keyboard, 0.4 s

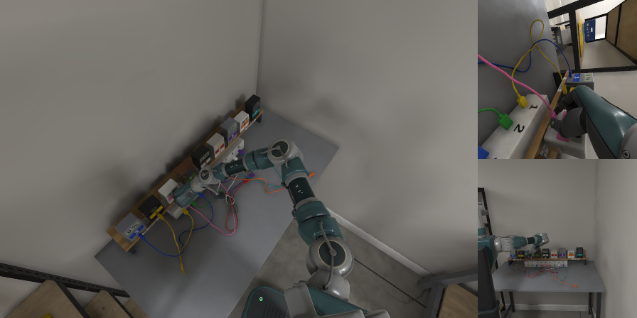R -264 994 441, -54 77 33, -53 -1 -85, 0, tips 16 37 124, 17 58 126, 6 45 62, -10 43 56, -22 42 51. Base. Camera 1119, 0 83 55, 100 0 0

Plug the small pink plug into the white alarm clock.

> a2 r1 w2 i4 q1 l3
